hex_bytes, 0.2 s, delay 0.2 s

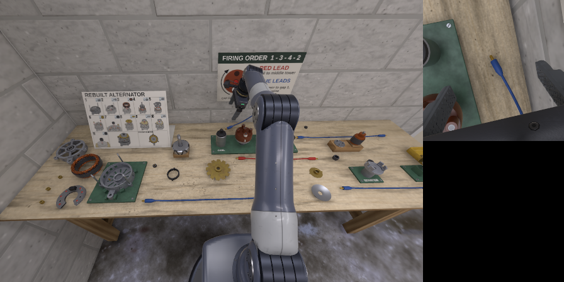R 114 495 710, -26 94 22, -8 -25 97, 99. Base. Head -2 46. Camera 663, 0 72 69, 100 0 0

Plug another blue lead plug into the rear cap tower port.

7AD81198F86282888A692800800800800800
